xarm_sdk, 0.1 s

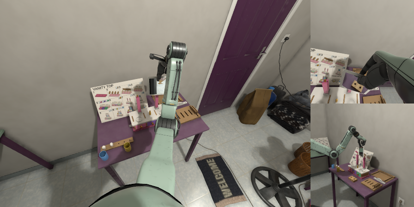R 698 -312 410, 15 22 -96, 89 -45 4, 0, tips 20 47 148, 22 67 150, 8 54 76, -13 52 67. Base. Head -23 43. Camera 106 -33 805, 67 -29 -69, -40 -92 0
arm.set_servo_cartesian([698.3, -312.0, 409.9, 177.6, -15.2, 63.8])
arm.set_gripper_position(0)
arm.move_thumb(19.6, 46.8, 148.3)
arm.move_index(21.9, 66.6, 149.7)
arm.move_middle(8.2, 54.2, 75.9)
arm.move_ring(-13.4, 51.8, 67.0)
base.move(0.0, 0.0, 0.0)
head.move(-23.4, 43.5)

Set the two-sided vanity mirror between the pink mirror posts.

arm.set_servo_cartesian([725.2, -277.0, 430.4, 177.7, -15.4, 72.7])
arm.move_thumb(21.0, 58.4, 144.4)
arm.move_index(23.7, 56.2, 146.2)
arm.move_middle(8.1, 54.2, 75.7)
arm.move_ring(-13.3, 51.9, 66.9)
head.move(-23.4, 43.6)
